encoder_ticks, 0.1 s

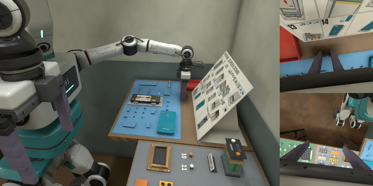R joints 10 134 22 108 -37 101 -152, 292 -330 285, 0 0 -100, 0 100 0, 128. L joints 104 31 -124 41 -62 82 3, 618 378 13, 0 0 -100, -4 -100 0, 30. Torso joints 247. Base. Camera 522 -582 568, -14 86 -49, 99 14 -3
2162,3575,2296,3275,1627,3198,324,128,3227,2400,642,2517,1341,2983,2079,30,247,0,0,2048

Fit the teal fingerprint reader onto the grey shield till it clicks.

2161,3575,2296,3275,1627,3198,324,128,3225,2404,641,2523,1339,2978,2081,30,247,0,0,2048
